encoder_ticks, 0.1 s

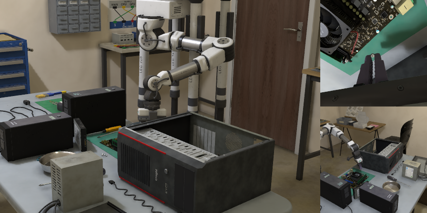R joints -103 89 113 130 117 69 102, 540 250 68, 16 12 -98, -72 70 -3, 6. Torso joints 677. Base. Camera 1935 1401 731, -75 -60 -28, -63 78 1
871,3064,3329,3523,3375,2831,3204,6,677,0,0,2048

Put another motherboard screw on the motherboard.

813,3083,3357,3536,3316,2826,3275,5,675,0,0,2048
